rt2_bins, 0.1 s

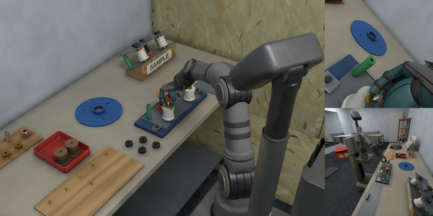R 480 -241 97, 0 0 -100, 100 0 0, 14, tips 12 26 105, 20 52 106, 5 53 105. Base. Camera -225 753 1012, 47 -64 -61, -81 -58 -2

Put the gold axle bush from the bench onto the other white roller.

0 128 128 128 128 128 128 204 128 127 128 128 129 128 128 128 128 128 128 128
